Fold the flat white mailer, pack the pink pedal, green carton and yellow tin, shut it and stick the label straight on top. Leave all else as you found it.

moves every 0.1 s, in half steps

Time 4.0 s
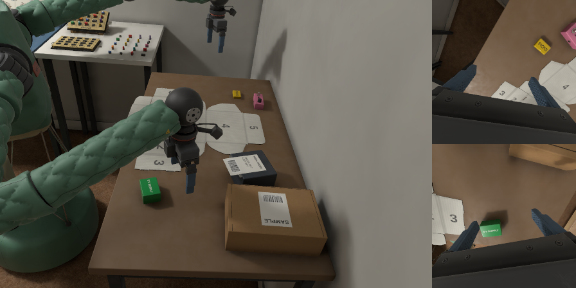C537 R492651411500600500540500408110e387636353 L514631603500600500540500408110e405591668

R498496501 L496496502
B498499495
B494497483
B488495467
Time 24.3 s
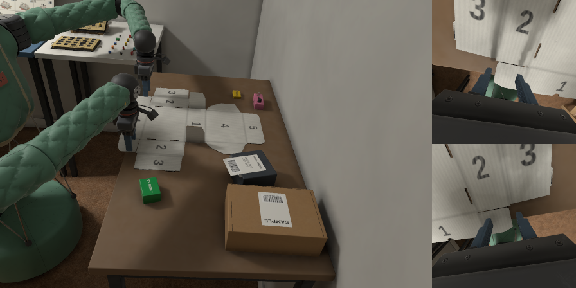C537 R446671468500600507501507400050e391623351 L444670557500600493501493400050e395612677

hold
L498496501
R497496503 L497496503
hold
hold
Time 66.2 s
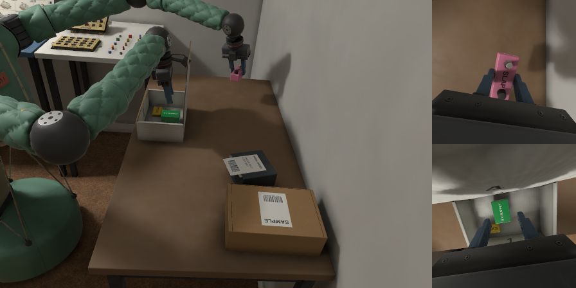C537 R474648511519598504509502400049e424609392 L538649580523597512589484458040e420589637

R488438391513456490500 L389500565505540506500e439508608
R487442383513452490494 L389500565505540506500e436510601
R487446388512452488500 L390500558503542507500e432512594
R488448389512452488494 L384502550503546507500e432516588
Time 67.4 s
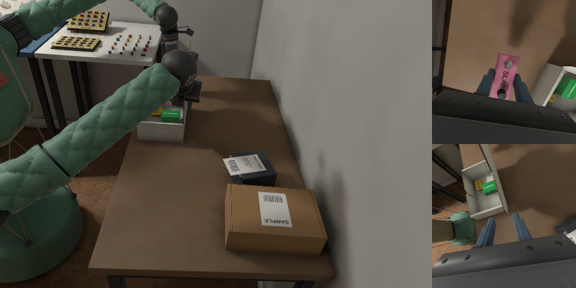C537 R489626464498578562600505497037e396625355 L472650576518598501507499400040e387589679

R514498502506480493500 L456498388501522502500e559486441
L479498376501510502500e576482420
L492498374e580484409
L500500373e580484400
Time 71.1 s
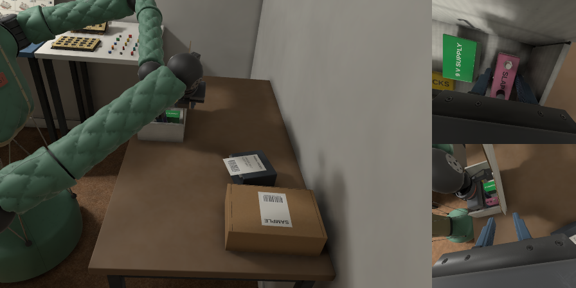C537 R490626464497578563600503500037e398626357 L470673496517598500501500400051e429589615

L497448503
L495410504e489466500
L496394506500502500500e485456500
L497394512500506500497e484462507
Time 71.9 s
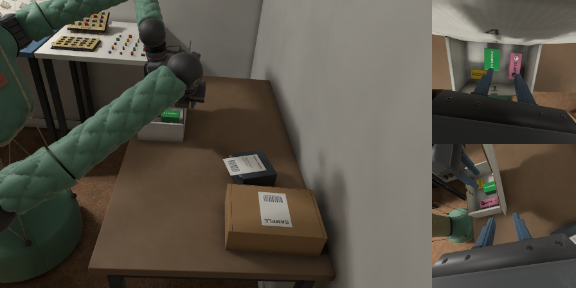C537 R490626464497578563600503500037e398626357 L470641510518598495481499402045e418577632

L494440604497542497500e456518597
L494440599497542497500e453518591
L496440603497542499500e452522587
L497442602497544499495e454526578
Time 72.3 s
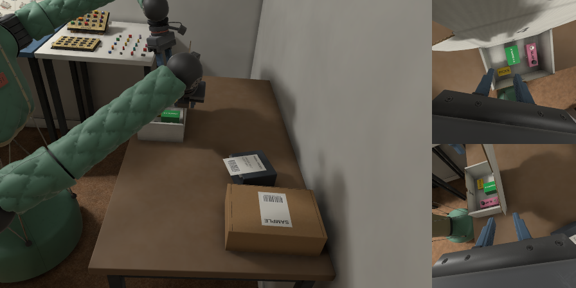C537 R490626464498578563600503500037e398626356 L469629532517598487451497413042e406580654

L509446599497554499500e460534568
L525450594497566497500e470540555
L545468570494576496500e496546526
L564480550494582496500e519544498
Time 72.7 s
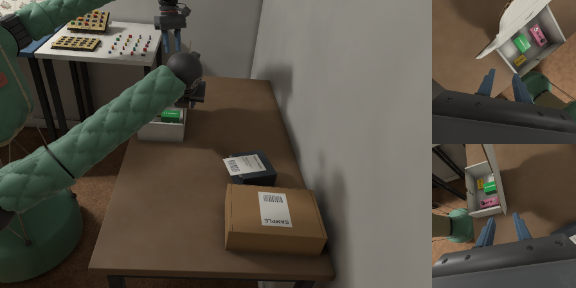C537 R490626464498578563600503500037e398626356 L472620549512597479422496438037e399587667

L575494534496586495500e538546477
L575496526496586495500e546540462
L550498515496558495500
L518496505497524497500
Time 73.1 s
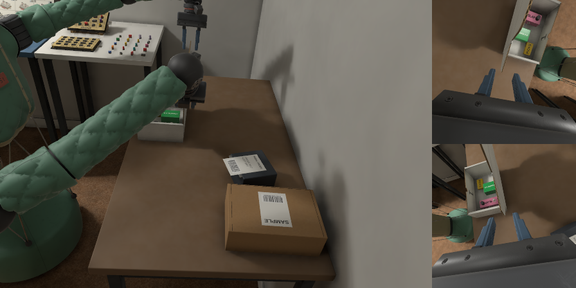C537 R490626464497578563600503500037e398626356 L489619557498596471400497497037e405594662

hold
hold
hold
hold
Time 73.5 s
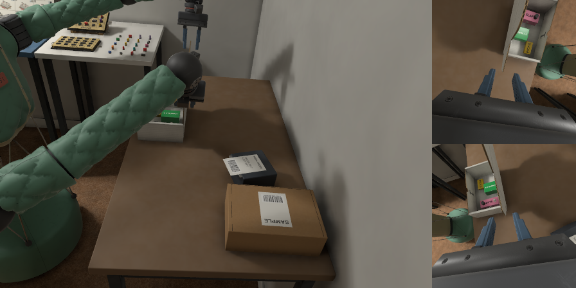C537 R490625464498578563600503500037e398626356 L489618557498595470400497500037e405594662

hold
L498500501
hold
L498498501
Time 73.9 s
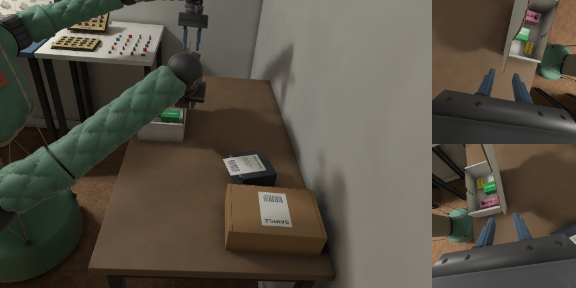C537 R490626464497578563600503500037e398626356 L489619556498596470400497500037e405594662

hold
hold
R496528526500500500491 L496536491500500500491
R495554548500500500487 L495568480500500500487
R498548545 L497560484e517526488
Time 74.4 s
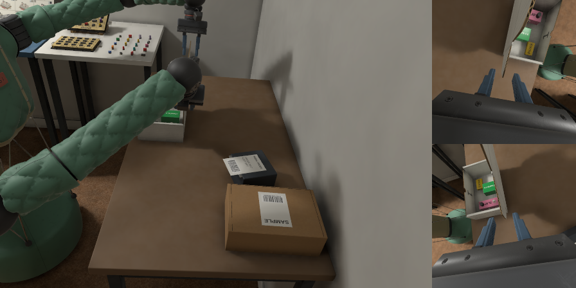C537 R489632469497578563600503500027e399629358 L489626554497596471400497500037e406598662

R499520522 L499528494e511512491
R494504507
L494498501
hold
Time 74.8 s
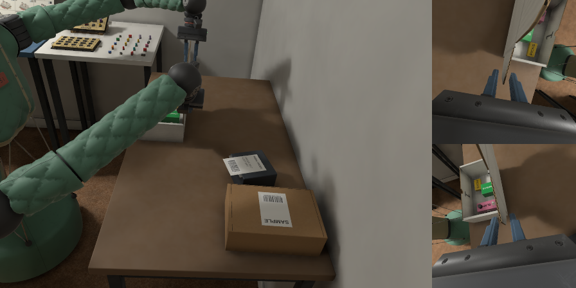C537 R489635472497578563600503500024e399630358 L489630553498596471400497500024e406599662

R501498502500500500476 L500498500500500500476
hold
hold
hold
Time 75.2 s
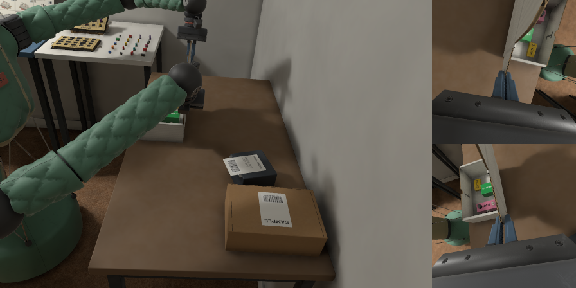C537 R490635472497578563600503500003e400630358 L489630553497596471400497500002e407599662

hold
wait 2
L497498503
R497494503 L495496504
hold
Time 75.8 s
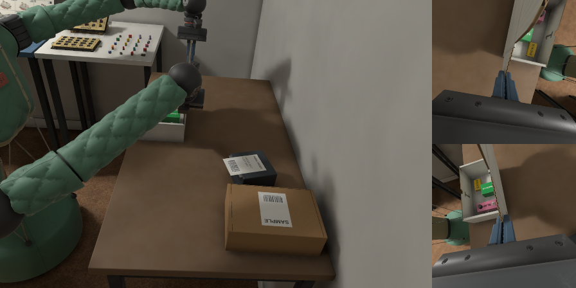C537 R489635472498578563600503500002e400630358 L489630553498596471400497499002e406599662

hold
R496494502
hold
R496494502500504500500 L496496502502494499500
R486494504500528500500 L487496499502472499500
R472494506498552501500 L475496498502448499500
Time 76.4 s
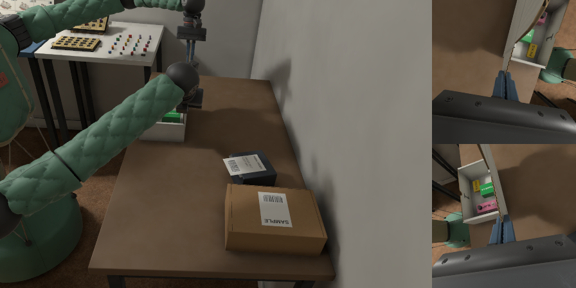C537 R489635472500578563600503496002e397630356 L489630553499596471400497495002e405598663

R465492509497564499500 L466496493502436499500e485482511
R466494513498566501500e472476477 L469496490503434501500e490474502
R471496518498566501500 L473498488503434501500e499474492
R476498520498566501500 L477498484503434501500e501474488
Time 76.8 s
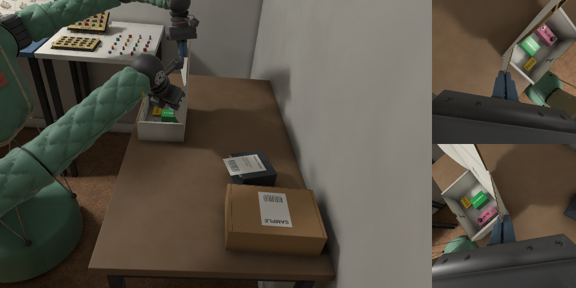C537 R482634473529578555587502451002e389625349 L482629551512596474413498451002e401593667

R478498525496566502500 L478498481503434501500e507472481
R477496528496566502500 L479498479503432501500e513472475
R480494529496566502500 L481496478503434501500e517470468
R483496530497564499500 L483496477502436499500e519468463
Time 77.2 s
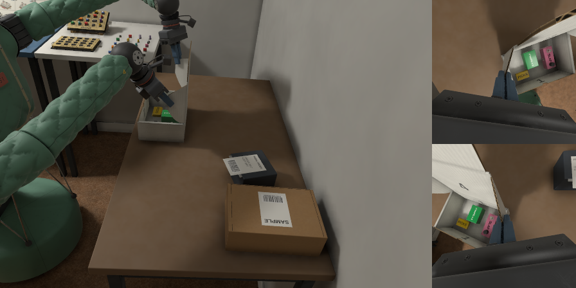C537 R478634479553579530548502413002e393619353 L478630547523596486452499412002e401585663

R486498533498566496500 L484498474501434497500e520468461
R486500533499562492500 L484502474500438491500e520472461
R483506530501556482500 L480508476498446481500e513476470
R480512524503546472500 L476512480496454471500
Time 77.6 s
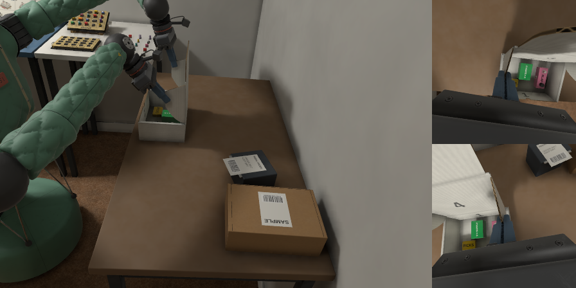C537 R475636485566575503504500400002e405614364 L475631541533594499496500400002e403577656

R483516516502528466500 L478516490495472465500
R490518507502514464500 L485520496497486464500
R497520503501506462500 L493522499499494463500
R503524501499504463500 L496526500500498461500e503514503
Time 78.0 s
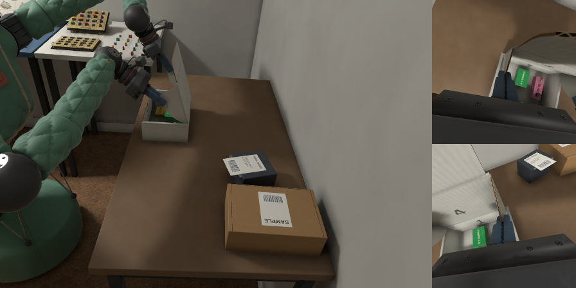C537 R473640487583556495491503400002e407619366 L472635539556583503510497401002e403577657

R504524498498500461500 L499528503501502462500e503518507
R503524497495494465500 L500528504502506464500e506526508
R506524495492490467500 L503528507505510467500e505530511
R507522492491488469500 L504526509508512470500e505530511
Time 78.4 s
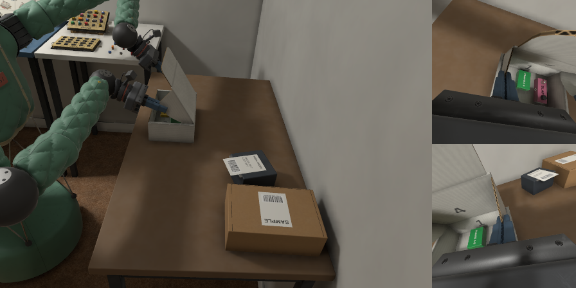C537 R474646486595532498497503400002e405627363 L472641540576565502504498400002e402580659

R504512494494492481500 L501516506505508482500
R499502498497498493500 L497504503502502495500
R498496501 L499498503500500500500
hold
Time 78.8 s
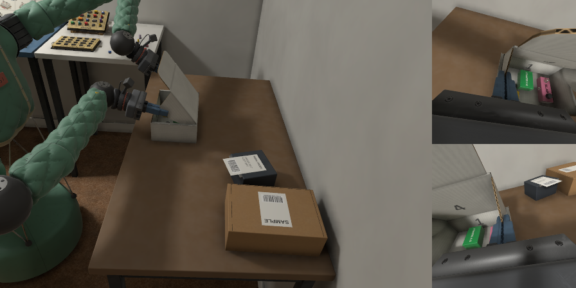C537 R475648486597524501501500400002e403629361 L472643541582558500500500400002e402582660

hold
L496498502500498500518
L494498501
L489498500498500501500
L485496500
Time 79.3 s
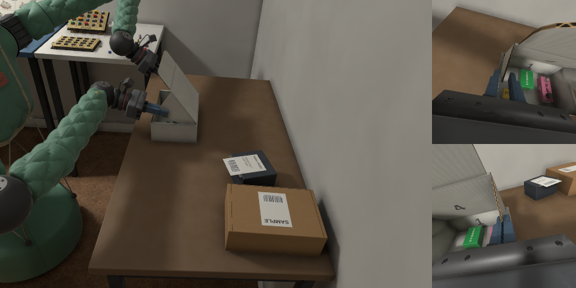C537 R475648485597524501501500400002e403629361 L472643541582558501501501400020e402582660

L470496501
L457494506501504502507e491500509
L468474536510522513500e449490552
L490452566518540525510e410484587
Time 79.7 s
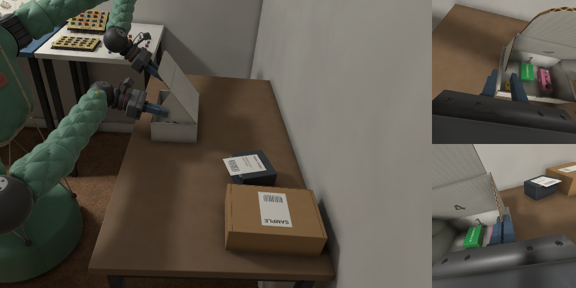C537 R475648485597524501501500400002e403629361 L465641543579561497493503400027e396581666

L509440564518550531500e413482574
L521436543519554533500
L532438518521554532511
L542438501521556532500
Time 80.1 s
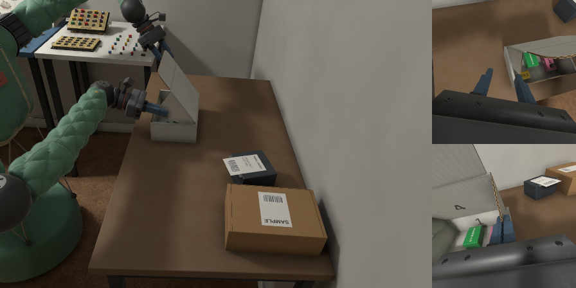C537 R475648486597524500500500400002e403629361 L469629553558579481455511411048e382576676

L546438486521556532511
L550438475524560535500
L549440467525564537507
L537456442523564538500e593482386
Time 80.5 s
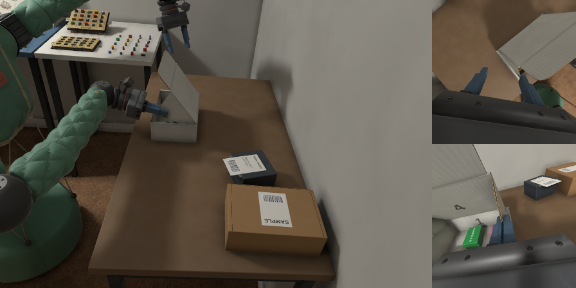C537 R475648486597524500501500400002e403629361 L480616549525594477419507441066e393572664

L523478415522558534505e598484366
L514496395522554530500e599494355
L510506395520548526505e590504354
L506508392519546527500e584510346
